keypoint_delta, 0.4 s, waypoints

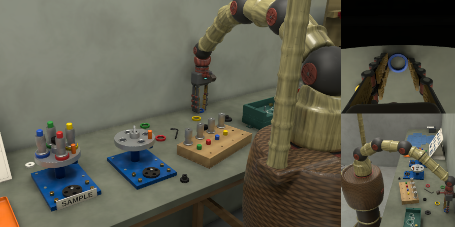R 151 595 1571, 0 100 0, 80 0 59, 40. Base. Camera 618, 0 37 93, 100 -1 0

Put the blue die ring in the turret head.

R500497499509500507493500496
